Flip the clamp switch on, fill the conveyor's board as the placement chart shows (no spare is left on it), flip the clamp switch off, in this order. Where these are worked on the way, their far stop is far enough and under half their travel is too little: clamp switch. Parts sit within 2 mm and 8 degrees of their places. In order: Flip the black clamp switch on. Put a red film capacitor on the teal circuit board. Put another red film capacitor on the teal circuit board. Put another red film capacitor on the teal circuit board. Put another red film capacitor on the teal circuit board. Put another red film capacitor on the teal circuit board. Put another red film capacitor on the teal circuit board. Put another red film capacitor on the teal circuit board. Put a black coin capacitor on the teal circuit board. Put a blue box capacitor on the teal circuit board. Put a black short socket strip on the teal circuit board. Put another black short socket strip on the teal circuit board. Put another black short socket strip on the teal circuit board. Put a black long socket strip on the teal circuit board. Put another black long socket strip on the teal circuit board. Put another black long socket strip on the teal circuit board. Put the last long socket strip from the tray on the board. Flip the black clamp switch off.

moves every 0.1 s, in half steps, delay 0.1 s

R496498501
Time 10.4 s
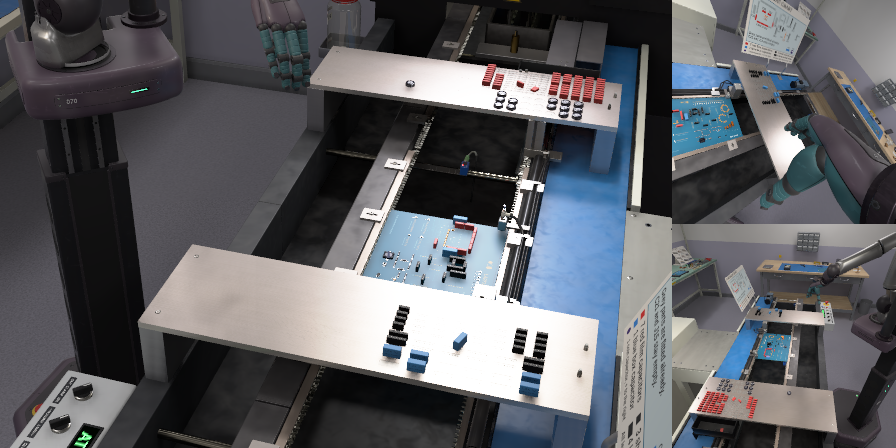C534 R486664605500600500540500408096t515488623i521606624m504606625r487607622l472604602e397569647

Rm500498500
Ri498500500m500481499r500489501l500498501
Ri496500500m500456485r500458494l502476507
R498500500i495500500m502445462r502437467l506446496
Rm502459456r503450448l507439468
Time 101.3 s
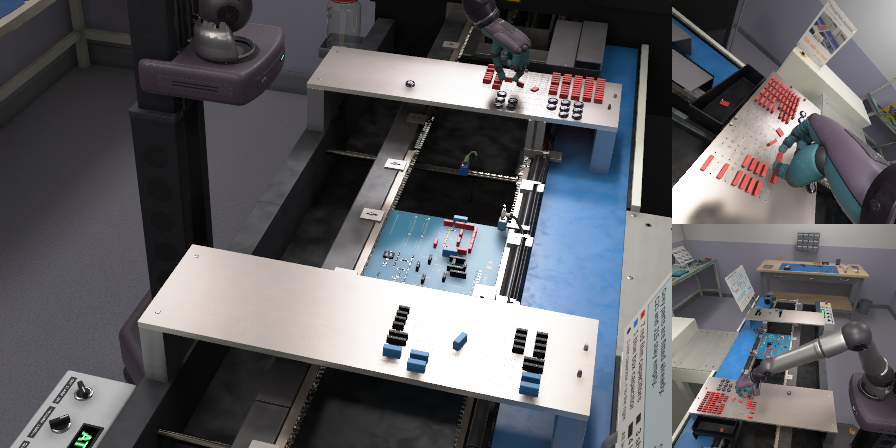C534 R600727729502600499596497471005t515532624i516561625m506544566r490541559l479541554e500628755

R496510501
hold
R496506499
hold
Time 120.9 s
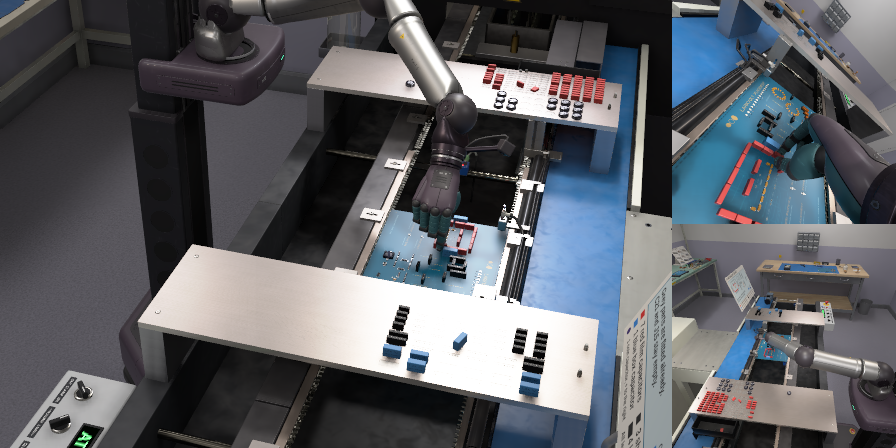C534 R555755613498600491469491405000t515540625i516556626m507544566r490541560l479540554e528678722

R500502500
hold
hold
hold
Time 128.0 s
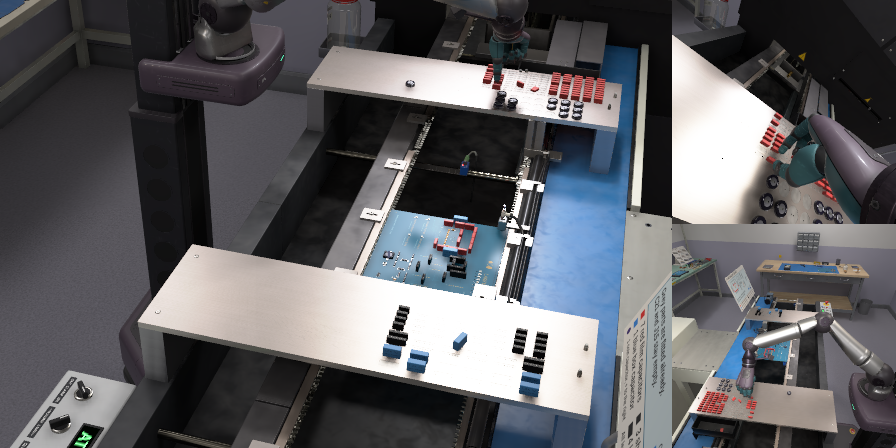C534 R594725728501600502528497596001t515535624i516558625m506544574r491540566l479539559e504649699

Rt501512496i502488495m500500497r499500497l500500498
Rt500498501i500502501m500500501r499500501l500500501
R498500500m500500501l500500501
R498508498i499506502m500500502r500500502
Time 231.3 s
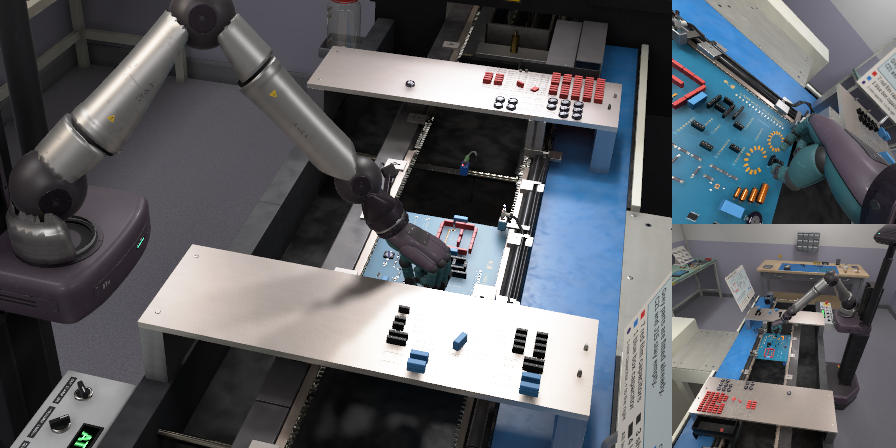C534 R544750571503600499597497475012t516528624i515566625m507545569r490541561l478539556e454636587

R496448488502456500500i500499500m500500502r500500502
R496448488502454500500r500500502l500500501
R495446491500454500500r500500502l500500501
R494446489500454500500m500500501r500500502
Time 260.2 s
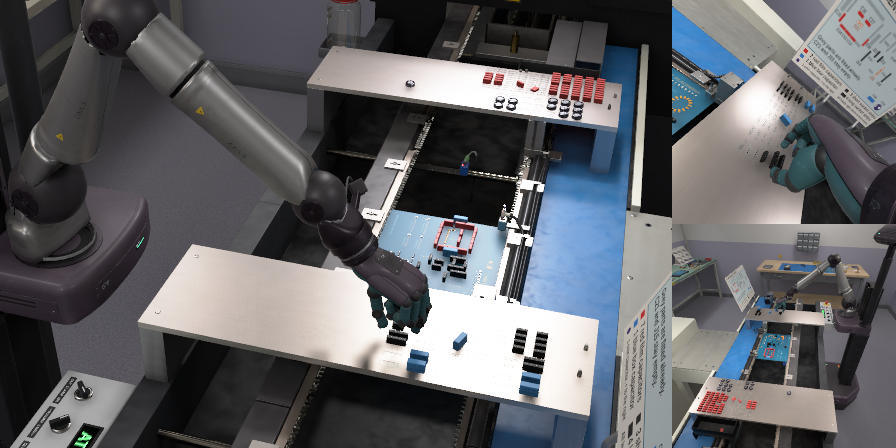C534 R529728521503600499596497473019t515523625i515571626m507543574r490540566l479539559e435620543

R498512500
hold
hold
hold
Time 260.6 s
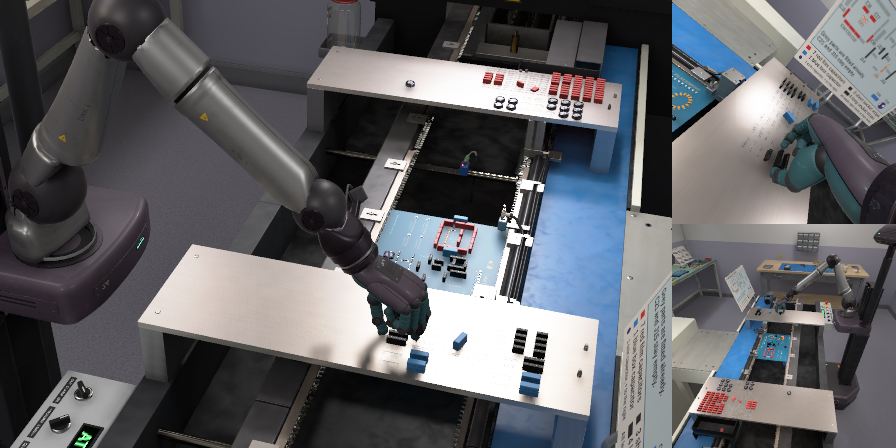C534 R529731521503600499596497473019t515523625i515571626m507543574r490540566l479539559e437621543

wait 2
R496502499
hold
Rt500499500
Rt500498500
Rt500498499
hold
Rt500504500i500494500
Rt500503501
Ri500494500
Rt500504500i500498499
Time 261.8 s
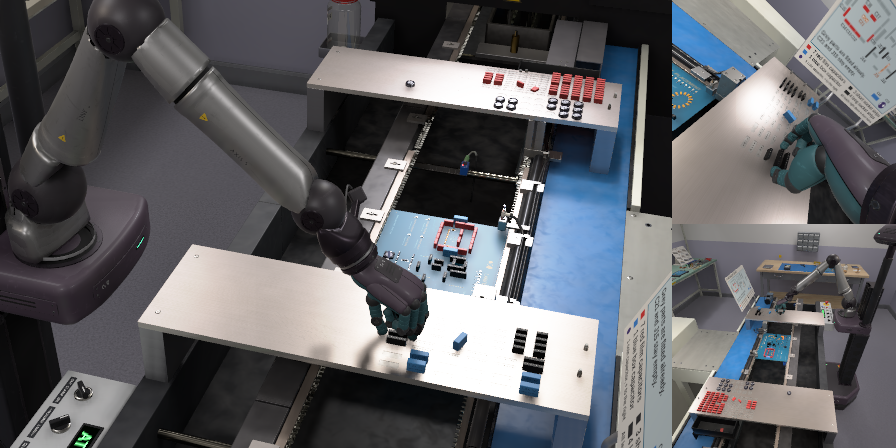C534 R529731521503600499596497473016t515524624i515568626m507543574r490540566l479539559e437621542

Rt500506500
hold
Rt500503499i500496499
Rt500506498i501492499m500500498r500501498l500500498
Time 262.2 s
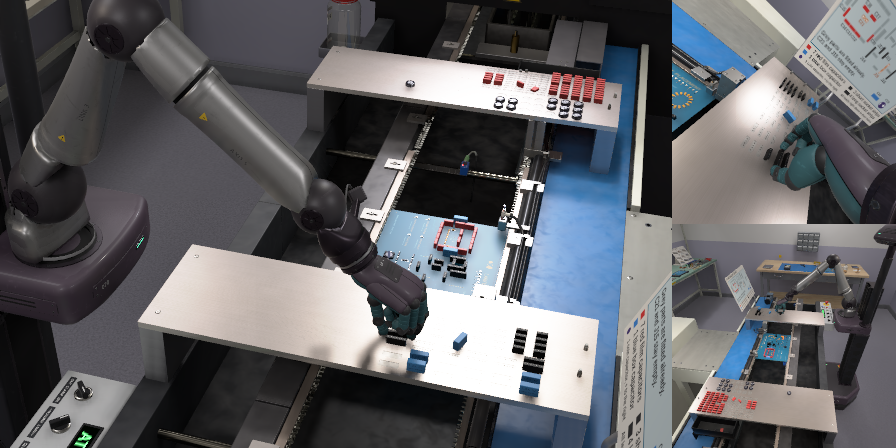C534 R529731521503600499596497473015t515525625i515567625m507543574r490540566l479539559e437621542

Rm500500497r500500497
R498496498i501494499m500500497r500500497l501500497
R498488500m500500497r500500497
R498470500m500500497r500500497l501501498
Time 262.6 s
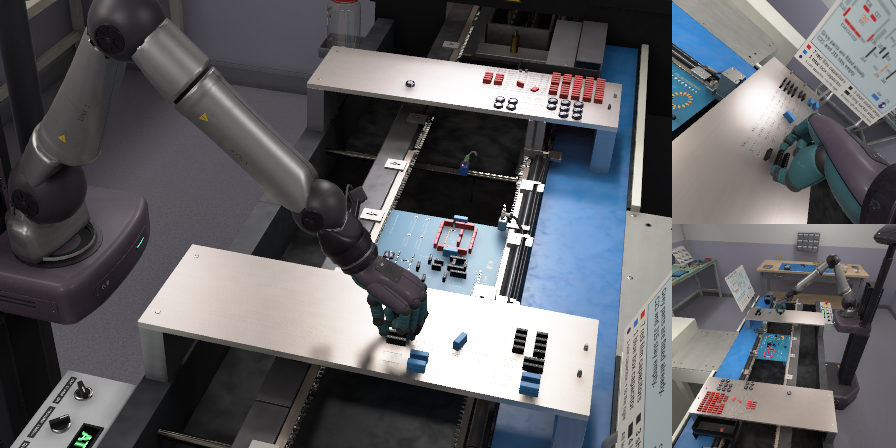C534 R529731521503600499596497473014t515525624i515566626m507543571r490540563l479539557e437621542

R499454508m500500497l500501498
R506448538
R515454573m500501498r500501499l500501498
R524470604
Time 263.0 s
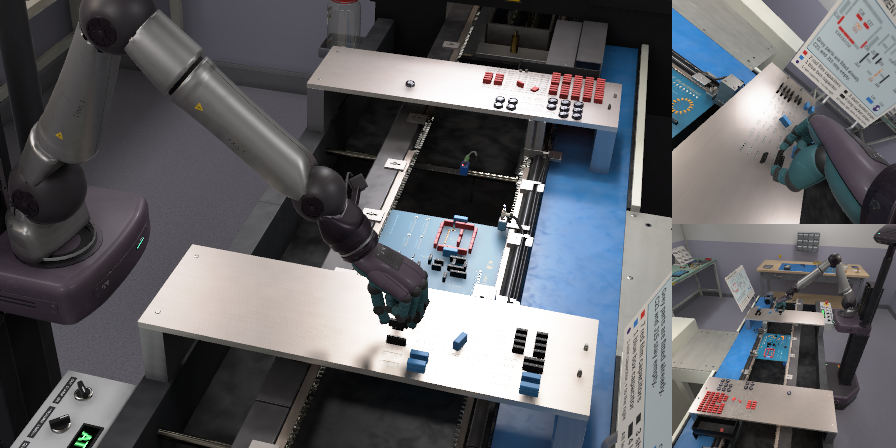C534 R529725523503600499596497473014t515525624i515566626m507544568r490540561l479540555e434619545

R528484619
R527494625t501506499r499501499
R528496627
R528498627
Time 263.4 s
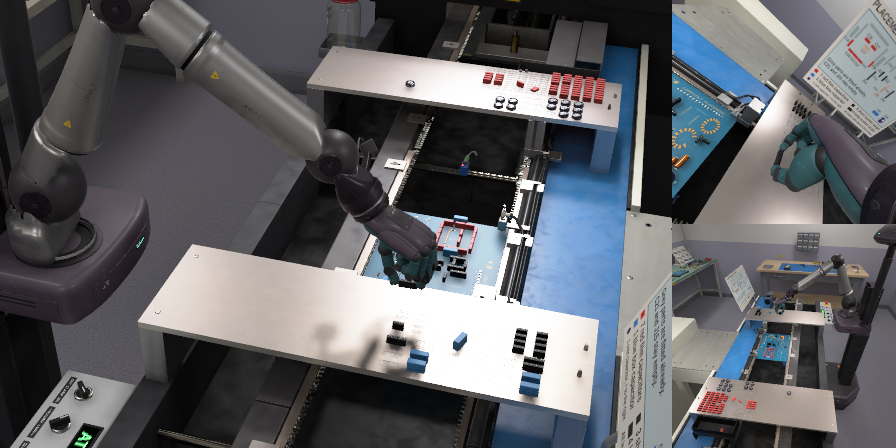C534 R534721542503600499596497473015t515525624i515566626m507545567r490541560l479541553e435618559

R527500625
R527506625e519520574
R527514623
R527528621
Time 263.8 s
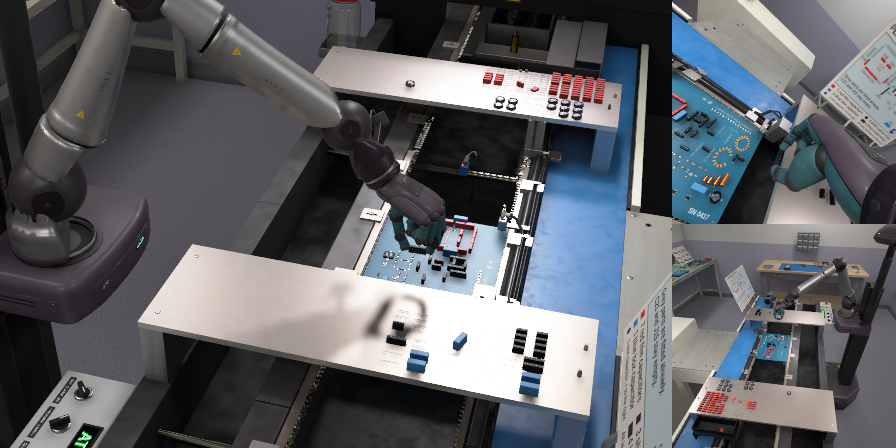C534 R540722567503600499596497473015t515525624i515566626m507545567r490541559l479541553e439621576

R526540617
R523556612
R523566608
R522574602
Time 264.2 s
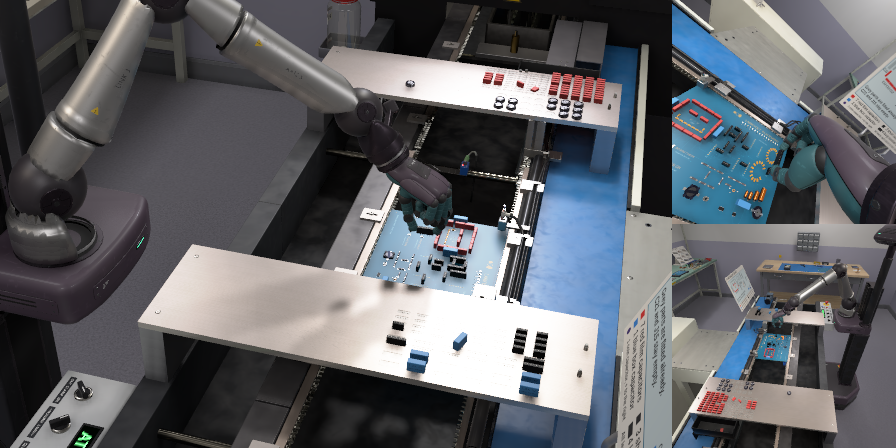C534 R544728585503600499596497473015t515525624i515566626m507545567r490541559l479541553e442626586

R521576596
R516578578
R511578559
R505568534
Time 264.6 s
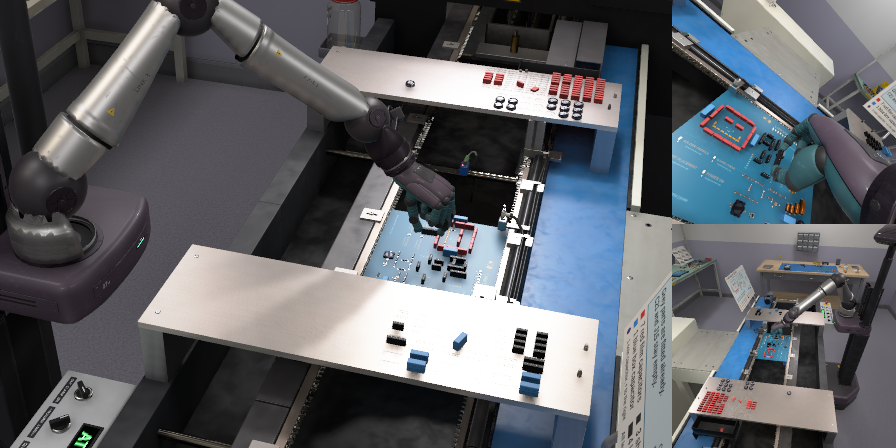C534 R548741602502600499596497473015t515525624i515566626m507545567r490541559l479541553e448637600

R502552514
R498530502
hold
hold
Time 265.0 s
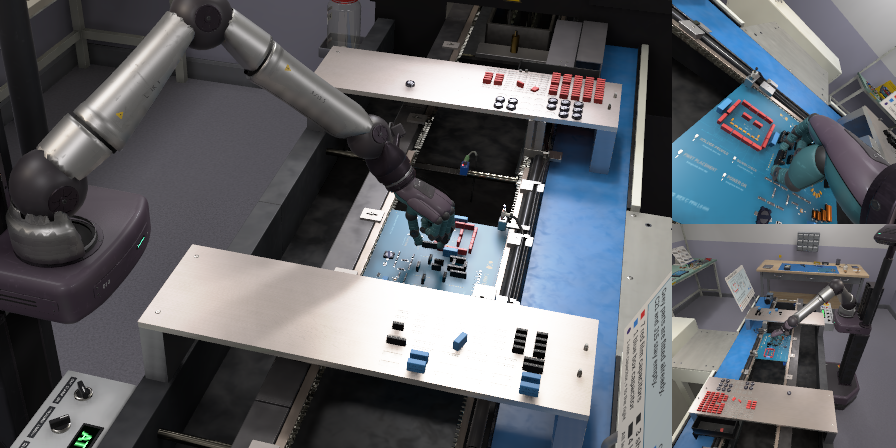C534 R549752607503600499596497473015t515525624i515566626m507545567r490541559l479541553e451645605

hold
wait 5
R500502498500498500500
R500508498500496500500
R500512498
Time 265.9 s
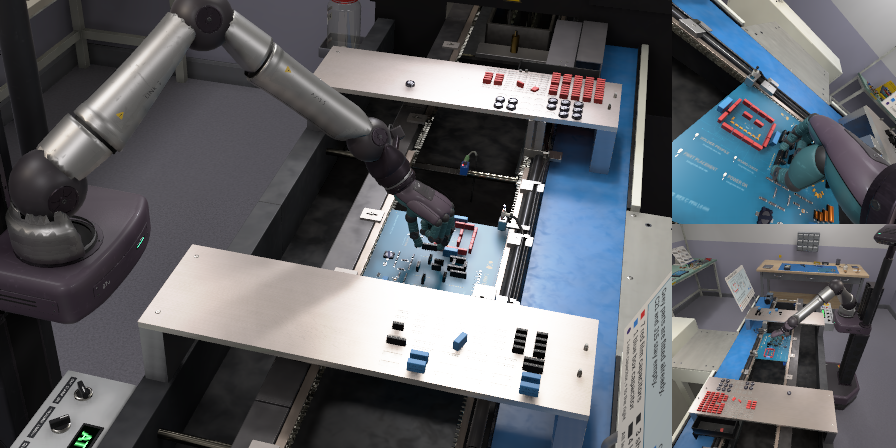C534 R549752607503600499596497473015t515525624i515566626m507545567r490541559l479541553e452645605

R498512500
R498508500
R498506500
hold
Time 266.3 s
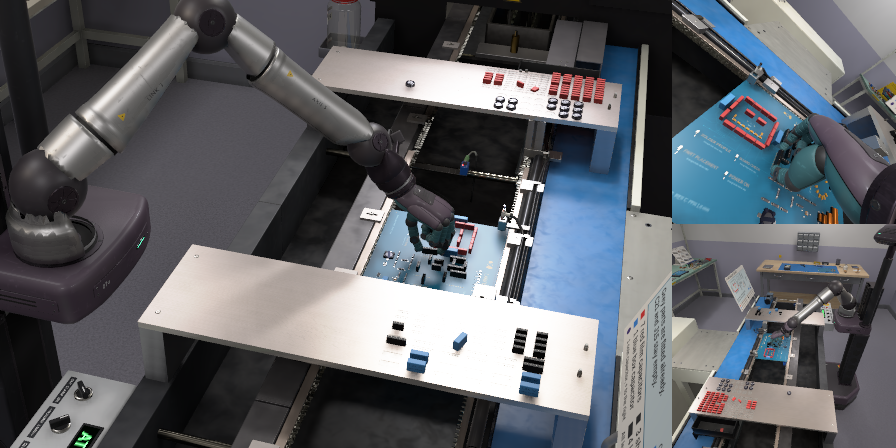C534 R549755607503600499597497474015t515525624i515566626m507545567r490541559l479541553e453646605

R498502498
hold
R497502496
hold
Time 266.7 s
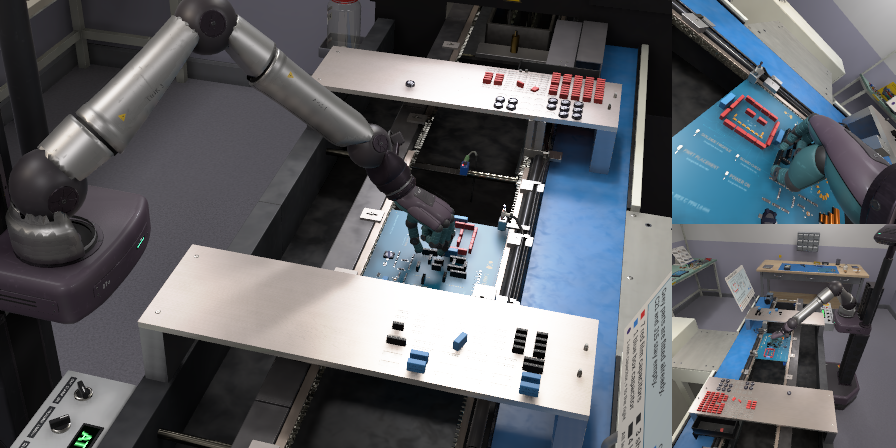C534 R549755607503600499597497474015t515525624i515566626m507545567r490541559l479541553e453647606

R499500496
R500498500
hold
R496498503
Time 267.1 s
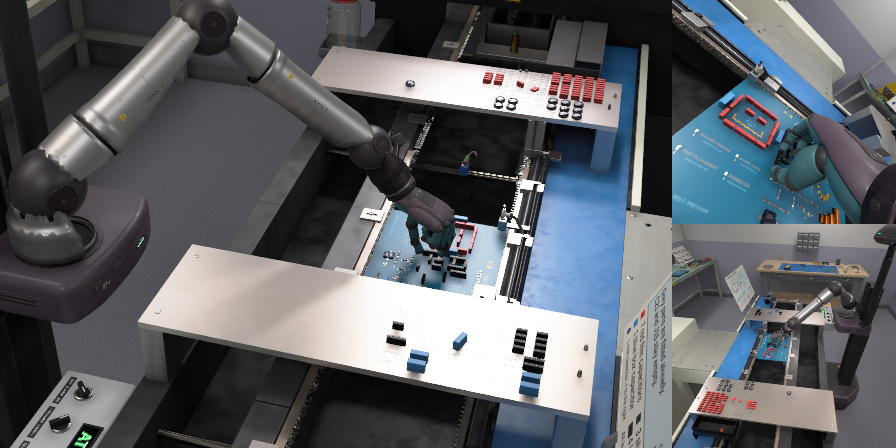C534 R550756606503600499597497474015t515525624i515566625m507545567r490541559l479541553e453647605

hold
R494498499
hold
R495498497
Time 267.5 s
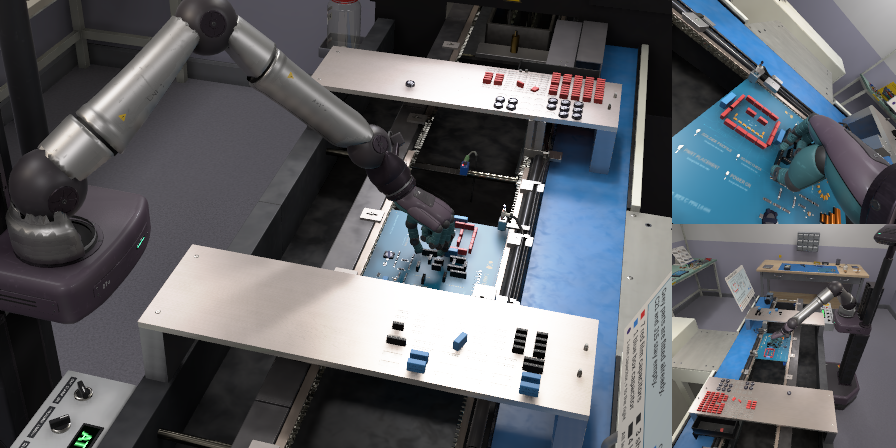C534 R549756607503600499597497474014t515526624i515566626m507545567r490541559l479541553e453647606

R497498496
R499498496
hold
R500500498
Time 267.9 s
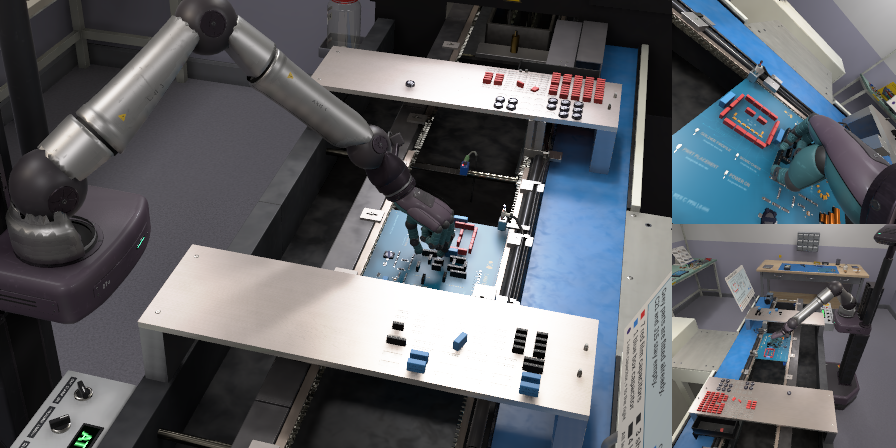C534 R549756606503600499597497474014t515526624i515566626m507545567r490541559l479541553e453647606

R498502500
hold
hold
hold
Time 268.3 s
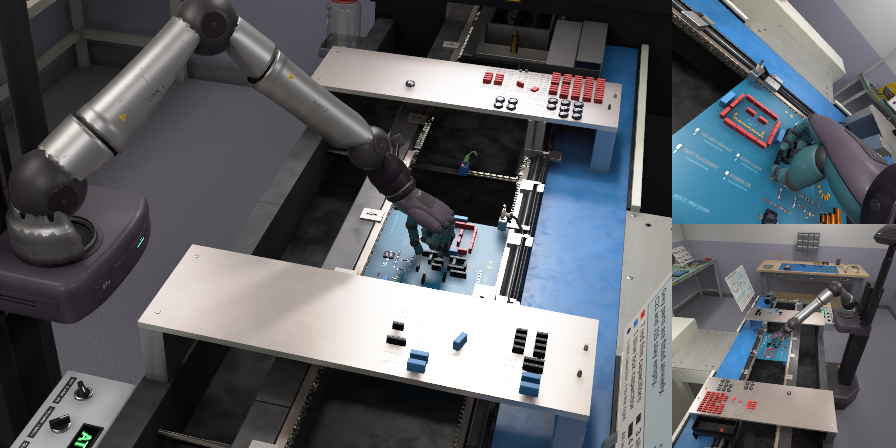C534 R549756607503600499597497474014t515526624i515566626m507545567r490541559l479541553e453648606

Rt500504499i500495499
R498500498t500501500i500498500
Rt500499500i500501500
R498498498t500497500i500503500
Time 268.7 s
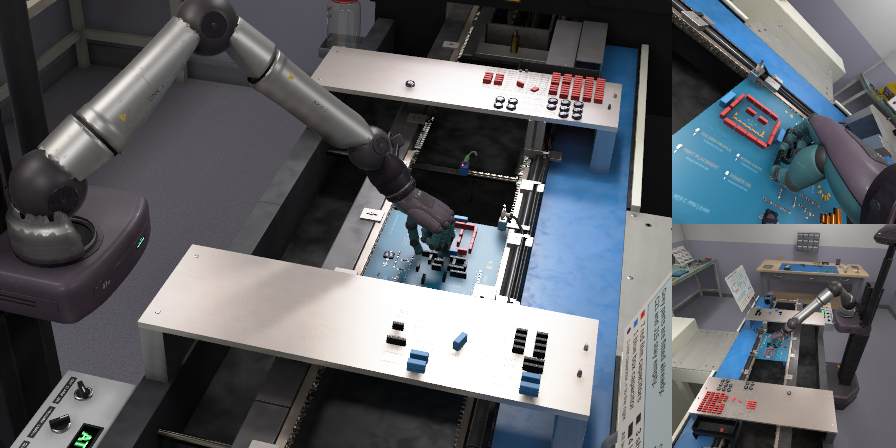C534 R549756607503600499597497474016t515525625i515567626m507544566r490541559l479541553e453648606

R498492498t500496500i500504500
R498484498
R496468499t500499500i500503500m500500502r500500502l500499502
R495450495m500499505r500499505l500498503
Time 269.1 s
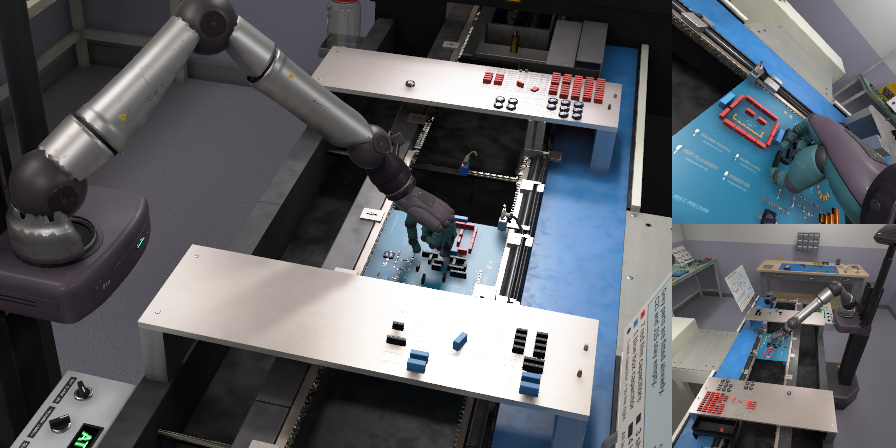C534 R550755606503600499597497474021t515521624i515570626m507544567r490541559l479541553e453647606

R493432479500494500500m500500505l500499502
R488426459500486500500m499500505r500499504l500500502
R485428444500472500500m499500502r500500502l500500502
R482436438500462500500m500500502r500500502
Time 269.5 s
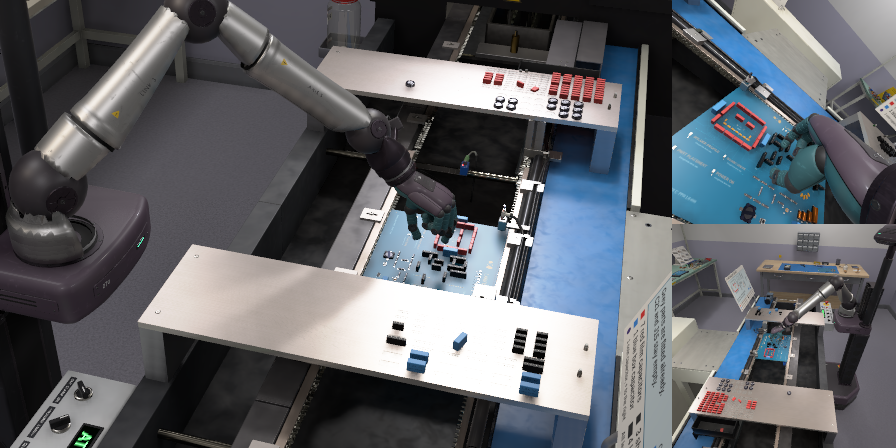C534 R548744603503600499598497479021t515522624i515572626m506544573r490540565l478540556e450640600

R482442436500456500500l501500502
R482444436500454500500
R482444436502454500500m500500501
R482444434502454500500l500499501
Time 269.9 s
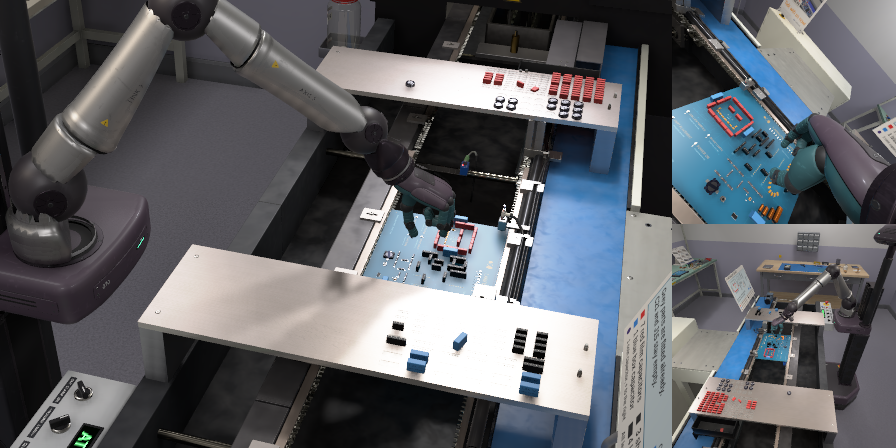C534 R546735592503600499600497505021t515522624i515572626m507544574r490540566l479540559e449629578

R481446430502454500500
R481450428500452500500
R481458426500452500500
R480464424502454502500
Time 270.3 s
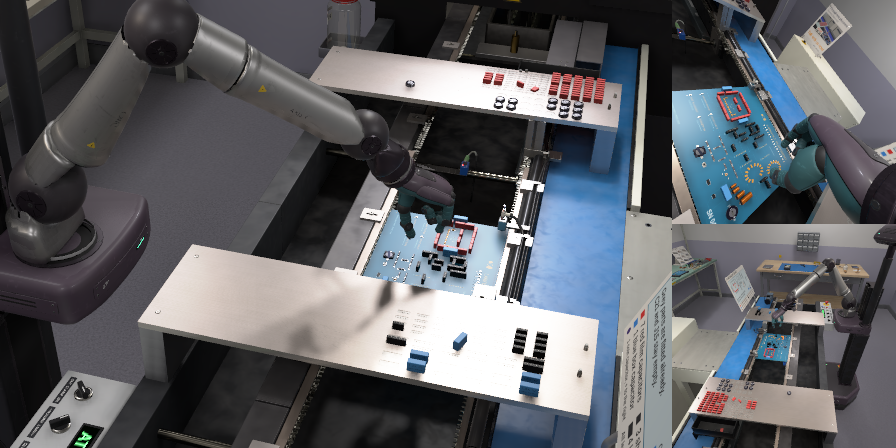C534 R543726580503600500595497532021t515522624i515572626m506544574r490540566l478539559e446626549

R482472420502454502500
R479478418502454502500
R479486416502452500500
R477492417502454500500
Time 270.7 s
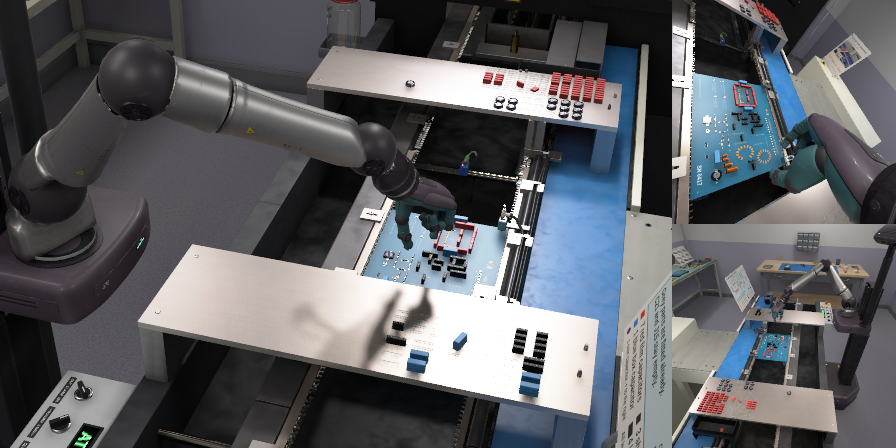C534 R540721567502600500582498557021t515522624i515572626m506544574r490540566l478539559e442632524

R477496415502454502500
R477500417502454502500e489572417
R479500416502452502500e493572428
R479500416500454500500e497568442
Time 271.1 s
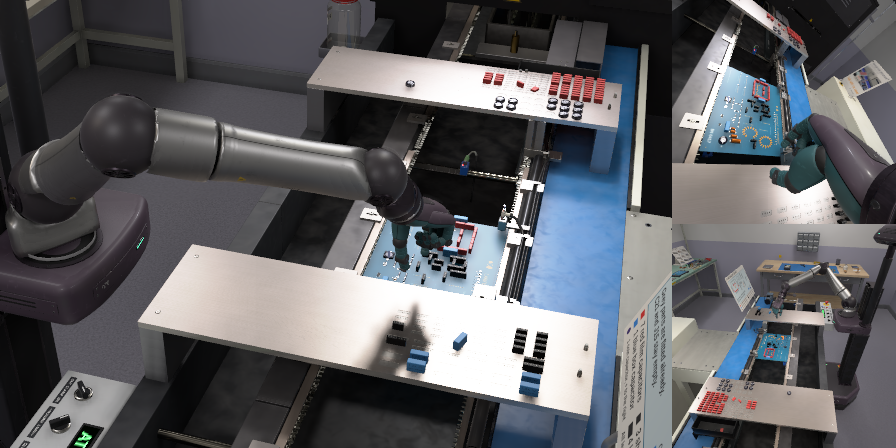C534 R537721552502600502563497578021t515522624i515572626m506544574r490540566l478539559e439643507

R477500419500454500500e501560455
R477500419500456500500
R477500415500458502500
R476500409500466502500
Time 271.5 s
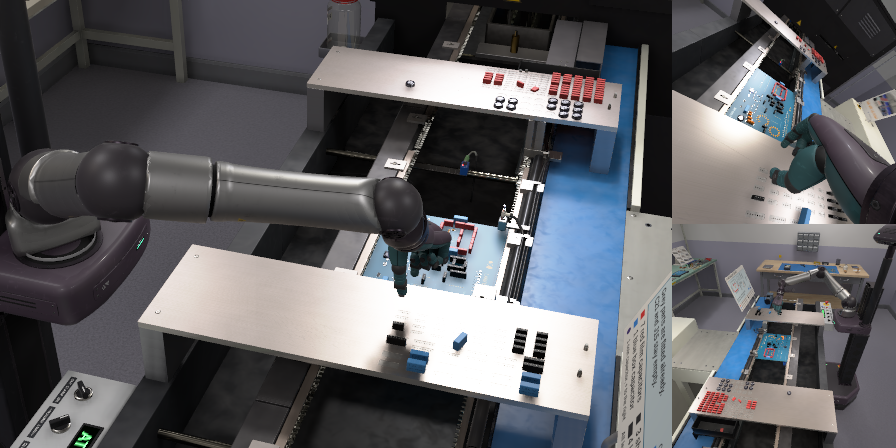C534 R533721538502600503540497592021t515522624i515572626m506544574r490540566l478539559e438653498

R475502405500478502500
R476508411
R481516432
R488524459
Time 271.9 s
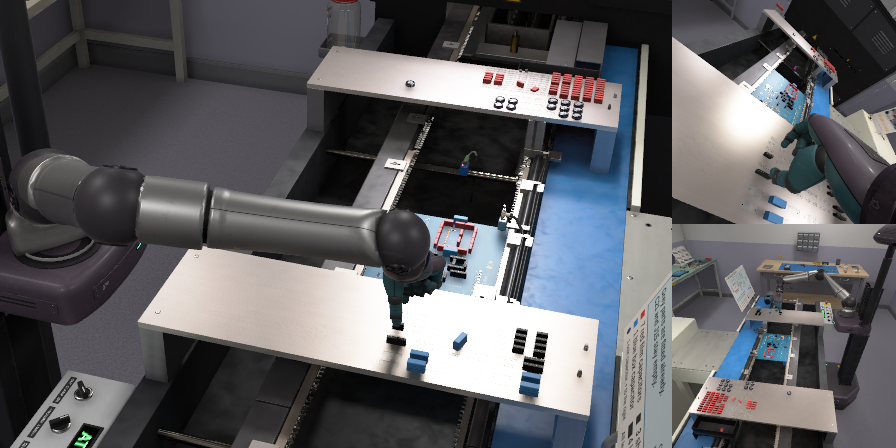C534 R529722520501600503528497596021t515522624i515572626m506544574r490540566l478539559e437660493

R493520483
hold
hold
hold
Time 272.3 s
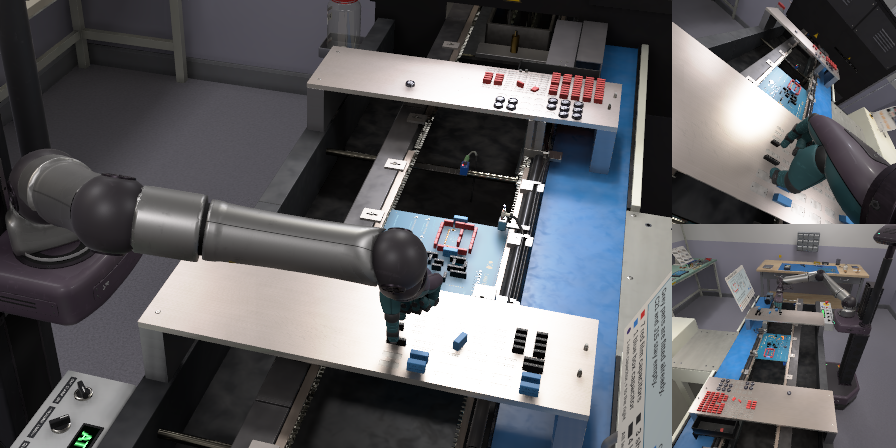C534 R529725518501600503528497596021t515522624i515572626m506544574r490540566l478539559e437661493

hold
hold
R499498504
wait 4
Rt500512500i501487500
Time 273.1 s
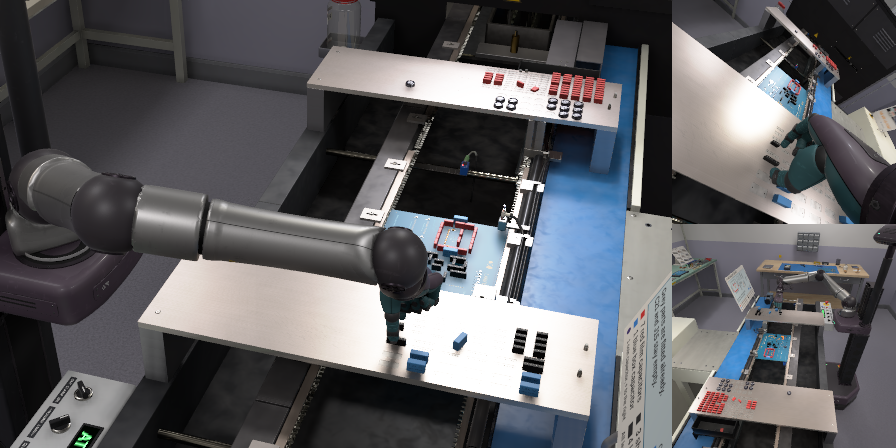C534 R529725518501600503528497596021t515522624i515572626m506544574r490540566l478539559e437661493

hold
Rt500504499i500495499
Rt501513496i502487495m500500498r500500498l501501499
Rt500503499i500495499m499500500r500500499l501500500
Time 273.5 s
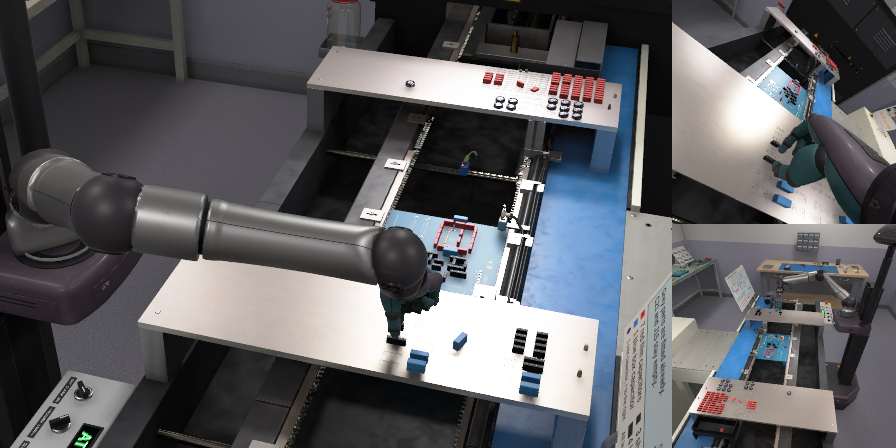C534 R529725518501600503528497596007t515531624i516561625m506544574r490540566l478539559e437661493

Rt501512497i502486496m500500498r500500498l500500499
Rt502518493i503481492m500500497r500500497l500500497
Rt502521491i504479490l501500497
R498504502t499495502i498507502m500500502r500500502l500500502
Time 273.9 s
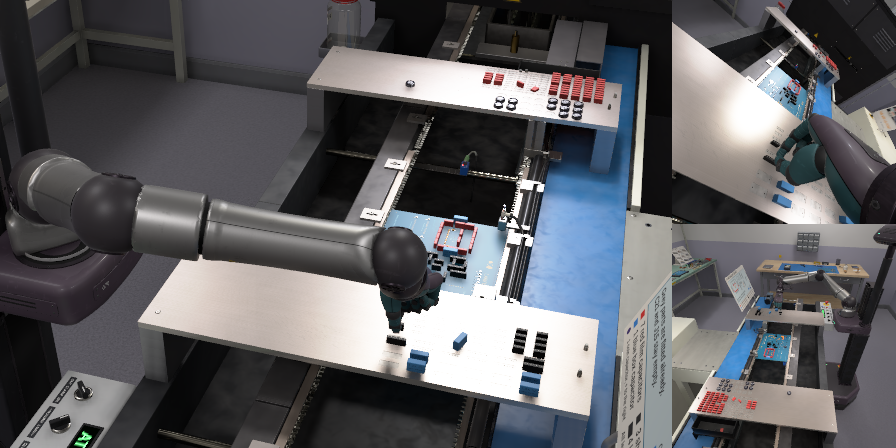C534 R529725518501600503528497596000t516540622i518550622m506544571r490540563l479539557e437661493

R498514500t499493502i498511503r500500502l500500502
R496522501500498498500m500500502r500500502l500500502
R496526501t500496501m500500501r500500501l500500501
R498524500
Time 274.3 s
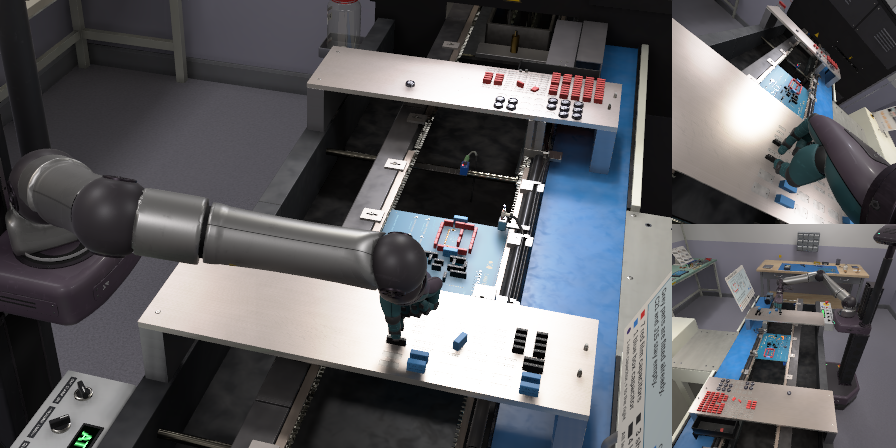C534 R529727518501600503527497596002t515534624i516559625m506544574r490540565l478539559e437662492

R498520500
R498512500
hold
Rt500501500
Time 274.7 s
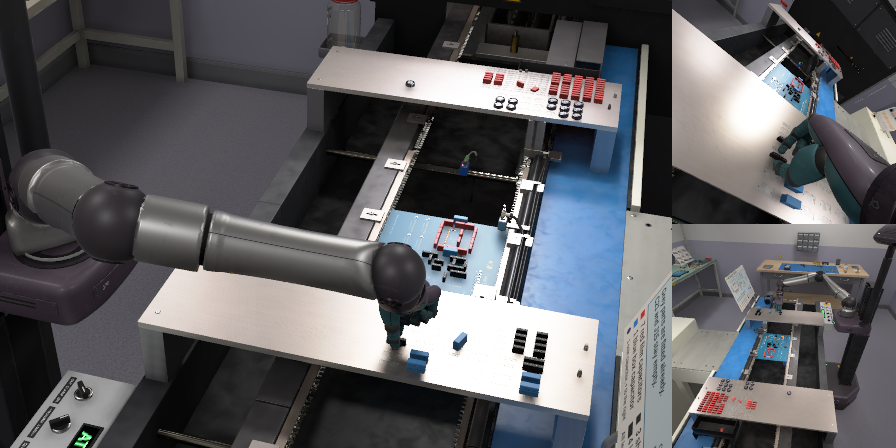C534 R529731518501600503527497596004t515533624i516560625m506544574r490540566l478539559e437664492

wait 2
Rt500504500i500497500
hold
Ri500496500
Rt500503500i500496500
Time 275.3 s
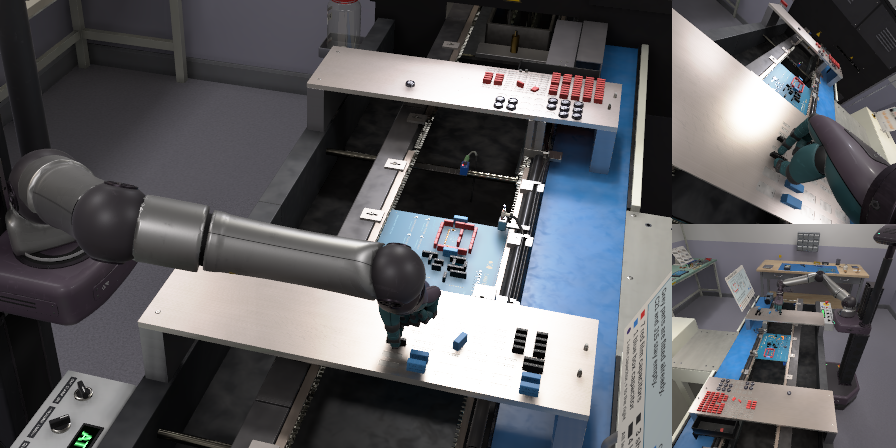C534 R529731518501600503527497596000t515537624i516558625m506544574r490540566l478539559e437664492

Rt500503500i500496500
Rt500502500i501495500
Ri501496498m500500499
Rt500505498i501494497m500500497r500500497l501501498
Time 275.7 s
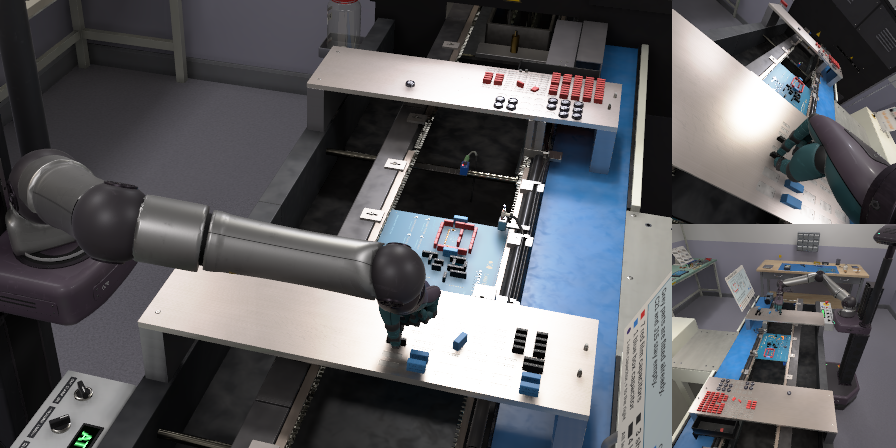C534 R529730518501600503527497596000t515538625i516555626m506544574r490540566l478539559e437664492

R498498502
R498492502t501508498i501493499m500500497r500500497l501500497
R498478502i501493499m500500497r500500497l500500498
R498460502m500500497l500500498
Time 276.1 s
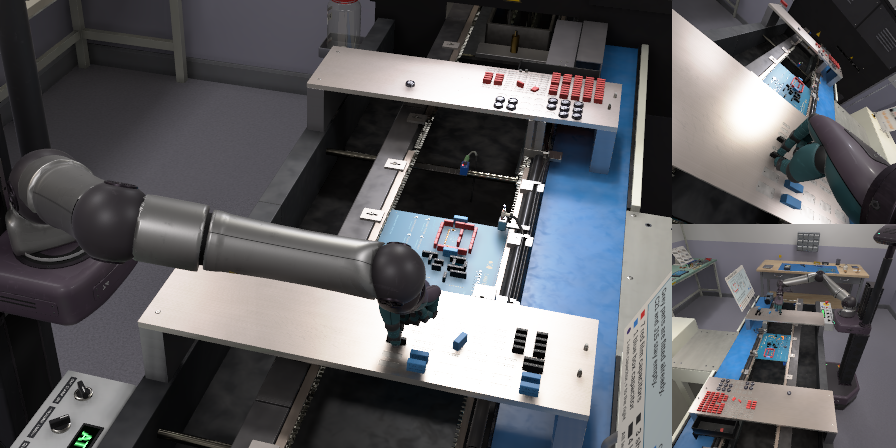C534 R529730518501600503527497596000t515539624i516555626m506544571r490540563l479540557e437663492

R507452519
R522452551t501506498m500500497r500501498l500501498
R537464583500502500500e537488529
R547478606
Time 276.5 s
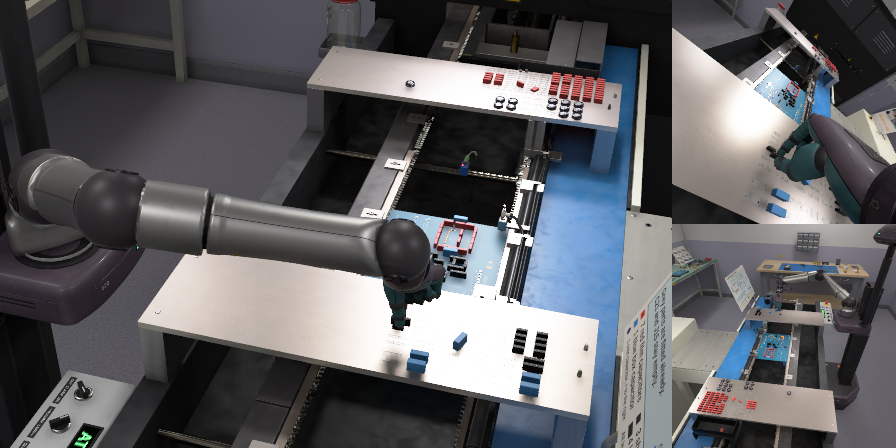C534 R531722523501600503527497596000t515539624i516555626m506544567r490540560l478540554e438660494

R550490614502504500500
R551496618
R551500618504502497500
R553502617504502497500
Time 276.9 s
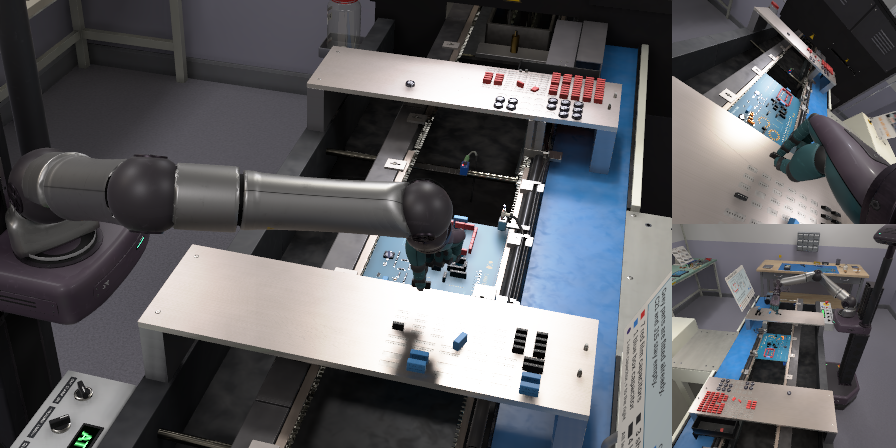C534 R540721542501600503529496596000t515539624i516555626m506544566r490541559l478541554e447659501

R552514615504504497500
R550526614
R547544608502504498500
R544558600
